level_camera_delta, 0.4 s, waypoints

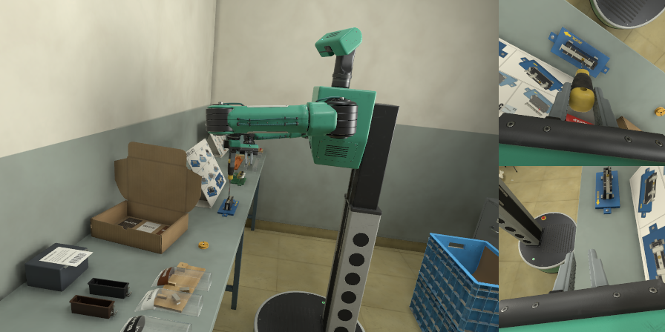R 39 461 1711, 5 67 -74, -100 1 -6, 19. L -50 388 1401, 0 100 0, 25 0 -97, 31. Base. Camera 623, 3 27 96, 100 -9 0

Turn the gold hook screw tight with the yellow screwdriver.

R500500500 L500500498501391500490 B500500500
